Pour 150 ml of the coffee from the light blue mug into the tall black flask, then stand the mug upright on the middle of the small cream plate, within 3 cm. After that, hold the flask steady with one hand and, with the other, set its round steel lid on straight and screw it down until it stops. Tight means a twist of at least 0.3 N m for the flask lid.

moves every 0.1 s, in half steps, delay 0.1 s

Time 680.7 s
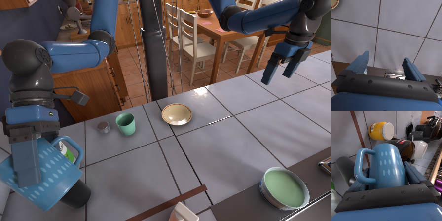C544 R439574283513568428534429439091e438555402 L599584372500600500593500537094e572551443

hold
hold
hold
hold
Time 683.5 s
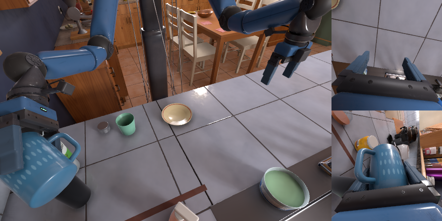C544 R438568284534544417504411455091e432562409 L599584372500600500593500537094e572551443

R499492504496500493500
R497494503496500493500
R497494503494500492500
R499494504494500492500
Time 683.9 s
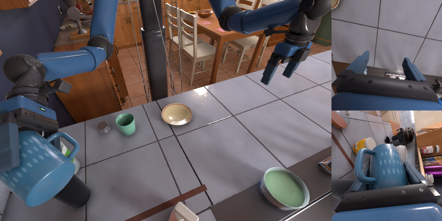C544 R438568284537539415499409458091e431563410 L599584372500600500593500537094e572551443

R500492503494500492500
R497492503496500493500
R497494503496500493500
R499492504494500492500
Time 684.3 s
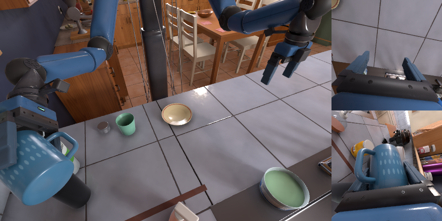C544 R437567284539534414494408461091e431564411 L599584372500600500593500537094e572551443

hold
hold
hold
R500498500501500501500
